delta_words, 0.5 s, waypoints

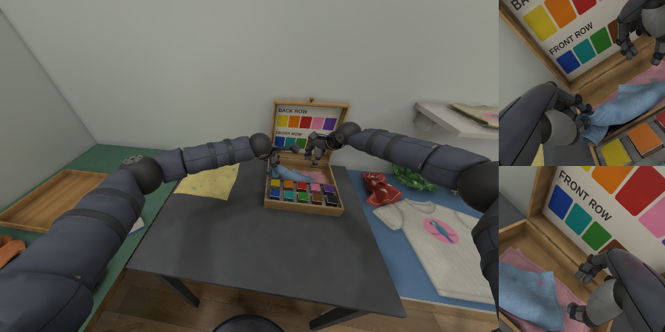R 269 475 562, -10 99 -4, -10 3 99, 38, tips 15 21 124, 24 73 125, 6 73 125, -10 40 66, -21 39 60. L 98 463 513, 18 98 5, -19 9 -98, 0, tips 20 -52 120, 30 -57 126, 5 -44 120, -10 -43 56, -22 -42 51. Base. Head 5 42. Camera 1371, 0 67 74, 100 0 0

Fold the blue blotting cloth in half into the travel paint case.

R left 25 down 1 near 1 tipnear 6 ccw 4 tipright 2 open 2t500500500i500501500m500500500r500500500l500500500 L left 14 up 3 away 11 tipaway 0t500478487i490520491m500504497r500500500l501501500 B500500500 E500500
